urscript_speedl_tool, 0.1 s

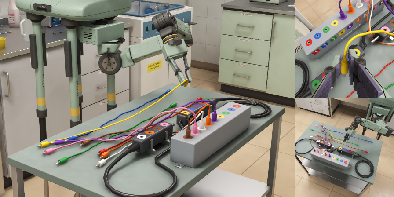R 147 548 1768, 34 78 -53, -93 20 -30, 14. Base. Camera 1576, 0 33 94, 100 -1 0

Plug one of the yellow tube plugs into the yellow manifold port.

speedl(in_tool([0.134, -0.034, 0.119, 0.35, 0.45, -0.47]), a=5)
rq_move(254)
set_base([0.000, 0.000, 0.00])
